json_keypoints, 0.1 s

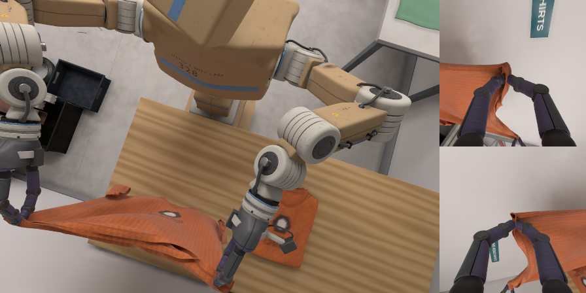R 583 -194 752, 96 18 -21, -21 -4 -98, 0, tips 0 -3 144, 0 8 149. L 579 194 753, 97 -16 -21, 20 -4 98, 0, tips 0 -4 142, 0 -13 150. Base. Camera 388 135 1216, -10 -3 -99, -31 95 0
{"right": {"points": [468.0, -215.9, 777.8, 585.3, -193.7, 762.1, 581.1, -194.5, 742.5], "thumb": [0.0, -2.6, 144.3], "index": [0.0, 7.9, 148.6]}, "left": {"points": [463.3, 213.3, 777.9, 581.1, 193.6, 762.9, 577.1, 194.3, 743.4], "thumb": [0.0, -4.3, 141.5], "index": [0.0, -13.3, 150.2]}, "base": [0.0, 0.0, 0.000]}

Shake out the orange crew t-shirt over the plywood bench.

{"right": {"points": [467.7, -216.0, 777.7, 585.1, -193.8, 762.3, 581.0, -194.6, 742.7], "thumb": [0.0, 24.6, 125.6], "index": [0.0, -38.7, 112.6]}, "left": {"points": [463.1, 213.3, 777.9, 581.0, 193.6, 763.1, 576.9, 194.3, 743.5], "thumb": [0.0, -25.0, 127.5], "index": [0.0, 36.8, 112.1]}, "base": [0.3, 0.0, 0.000]}
